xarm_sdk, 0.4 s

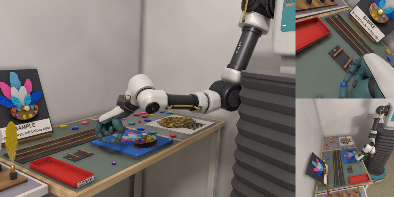R 493 -333 61, 1 0 -100, 63 -77 0, 3, tips 18 34 106, 18 59 108, 7 44 67, -10 42 60, -22 41 54. Base. Camera 843 558 391, -48 -86 -18, -88 48 4
arm.set_servo_cartesian([493.4, -333.5, 61.5, 179.9, -0.3, 39.2])
arm.set_gripper_position(24)
arm.move_thumb(17.7, 33.8, 106.5)
arm.move_index(18.2, 58.9, 108.2)
arm.move_middle(6.7, 44.1, 67.0)
arm.move_ring(-10.1, 41.6, 59.8)
arm.move_little(-21.8, 40.7, 53.9)
base.move(0.0, 0.0, 0.0)

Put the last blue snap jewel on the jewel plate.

arm.set_servo_cartesian([400.1, -373.1, 61.7, 180.0, -0.3, 37.8])
arm.set_gripper_position(4)
arm.move_thumb(17.8, 35.9, 105.9)
arm.move_index(18.3, 56.7, 107.3)
arm.move_middle(6.7, 44.1, 67.7)
arm.move_ring(-10.5, 42.1, 59.0)
arm.move_little(-20.8, 39.7, 54.9)
